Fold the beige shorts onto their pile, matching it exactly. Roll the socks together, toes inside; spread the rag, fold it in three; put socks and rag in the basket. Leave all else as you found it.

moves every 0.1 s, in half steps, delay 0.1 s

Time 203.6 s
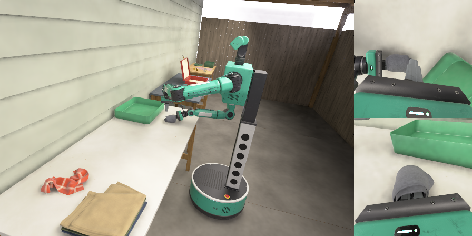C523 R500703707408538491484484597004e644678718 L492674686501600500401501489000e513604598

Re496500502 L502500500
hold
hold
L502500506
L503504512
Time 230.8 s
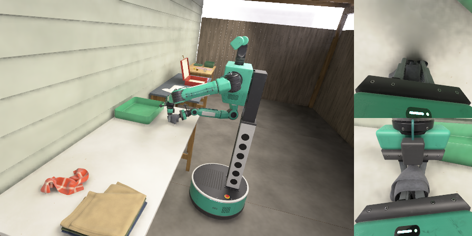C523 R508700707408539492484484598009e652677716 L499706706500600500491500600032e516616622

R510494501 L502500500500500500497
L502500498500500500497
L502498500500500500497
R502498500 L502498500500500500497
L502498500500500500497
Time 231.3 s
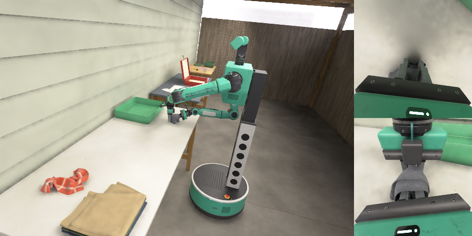C523 R509699707408539491484484598010e653677716 L499706706500600500491500600025e516616622

L502498500500500500497
L502498500500500500497
R502498500500500500508 L502498500500500500529
hold
hold
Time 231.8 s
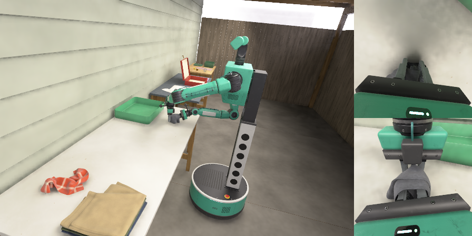C523 R509699707408539492484484597016e653677716 L499706706500600500491500600050e516616622

hold
R500498500 L502498500500500500524
R496500500
R494502500 L502498500500500500508
R494502498
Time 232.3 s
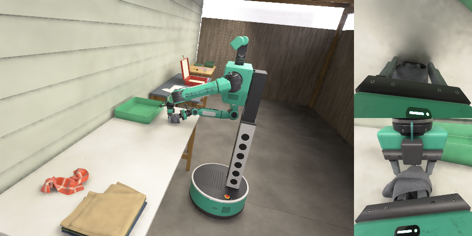C523 R508700707408539491484484597017e652677716 L499706706501600500491500600080e516616622

R494502498
R494502500
R494502500
R494502500
R494500498
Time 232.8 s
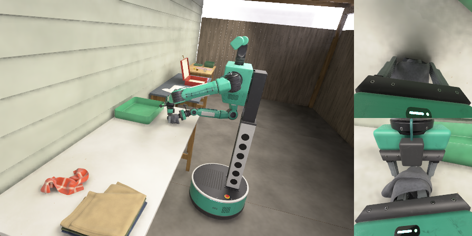C523 R506701707408539491484484598017e650677716 L500706706501600500491500600080e516616622

R498500500
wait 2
R502498500
R500498500500500500492
R496500500
R496500500
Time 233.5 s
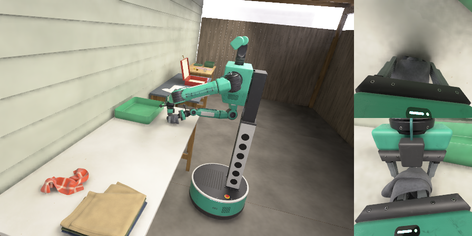C523 R505701707408539491484484597007e649678716 L500706706501600500491500600080e516616622

R498500500
hold
hold
R502490498e497502506 L502490498500500502520
R504484496e497502508 L502482496
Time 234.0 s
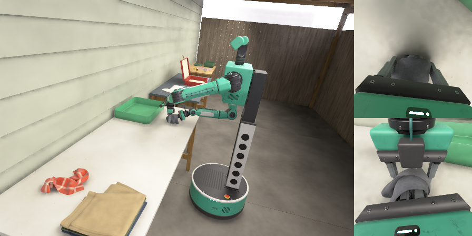C523 R504701707408539491484484597008e648678716 L500706706500600501491499600090e516616621

R503480492e497502506 L501480492
R503484486e498500502 L503484486
R503490482e496500498 L503490482
R505494482e498498496 L502496478
R505498486e498500498 L504502478
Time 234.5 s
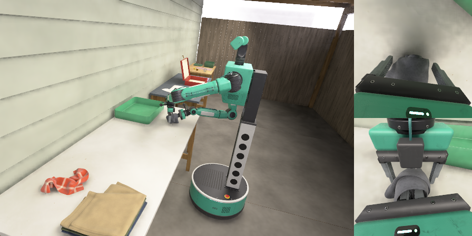C523 R505698703408539492484484597008e648678716 L500703702500600501491499600100e515614617

L504506478
L503504486
hold
hold
hold
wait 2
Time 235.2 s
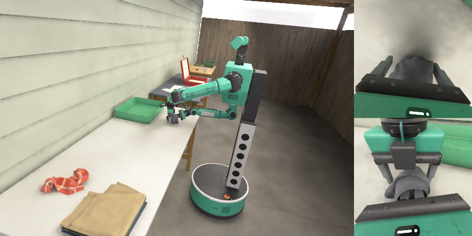C523 R505698702408539492484484597008e648678716 L500704699500600501491499600100e515614614

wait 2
R500494502504500502492 L500492502
R500490502508498501500 L500484502
R502488504510496499500 L498476502
R502486504512494499500e495502510 L496472502
R502484504516492501500e496500500 L492466503
R502482504518492501500e496500496 L492462503498500498500
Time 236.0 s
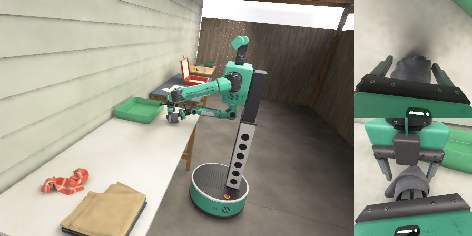C523 R505695703409540492481476595003e648678717 L499699700500600501491499600100e514611614

R502480506520492500500e494502504 L492458503
R502478506522490500500e493502507 L492456503
R500478506524488500500 L490454503
R500478506524490500500 L488452503
R501480508526488502500 L488454503e492472505
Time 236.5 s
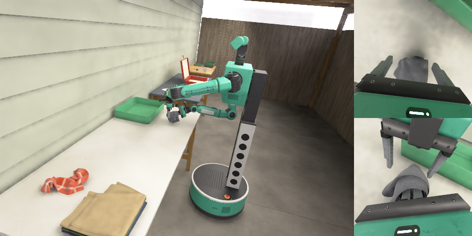C523 R505690704409541492473458587003e647678719 L496688700501600500491500600100e512605613

R503480508528486502500 L488454503500498500500
R503482510530486502500 L490454503
R501482508532484501500 L490454501
R501484510534482501500e479504560 L490456499
R501486510536482503500e479502564 L490460499
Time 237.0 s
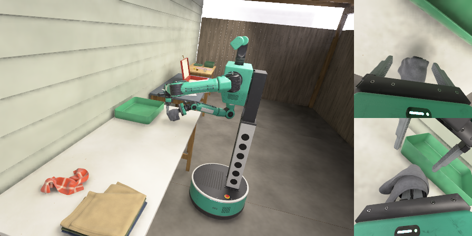C523 R504686707410543491464437568003e644680731 L493676701501600500490500600100e511599613

R501488510536482503500e479500562 L490464501
R503488510534482503500e479500558 L494470500
R503490510534484501500e477498558 L494474500
R501492510534484501500 L496480500
R501492510532484501500 L498488500
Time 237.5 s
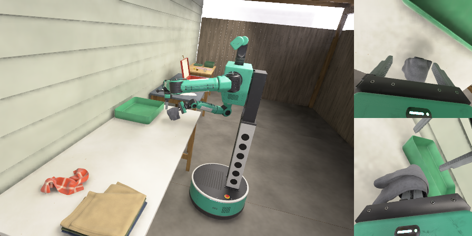C523 R504683709411544491456419538003e639679746 L490668701501600500490500600100e510595612

R501494510530484502500
R501494510530484504500
R501496508528486504500
R503496508526488502500
R503496508524488500500e479490540
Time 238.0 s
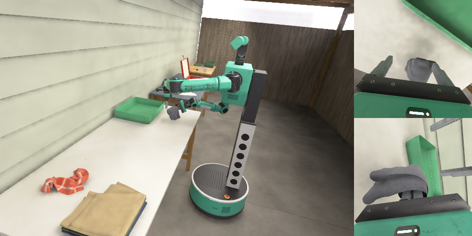C523 R504682712411544491455411509003e635678757 L490667701501600500490500600100e510595612

R501496508522490500500e479488540
R500496506518490501500
R500496506516492501500
R502498504512494501500
R502498502508496501500
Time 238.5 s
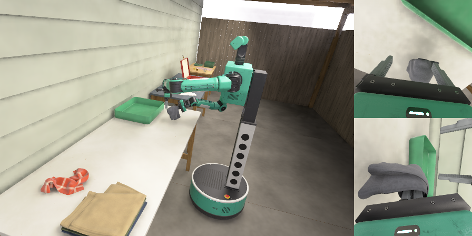C523 R504682714411546492455411489003e632675764 L490667701501600500490500600100e510595612

hold
hold
hold
hold
R502498498
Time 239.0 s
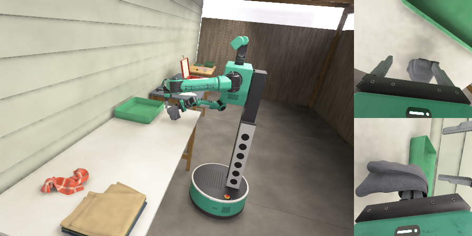C523 R504682714411546491456411487003e632675765 L490667701501600500490500600100e510595612

hold
R502498498
hold
hold
hold
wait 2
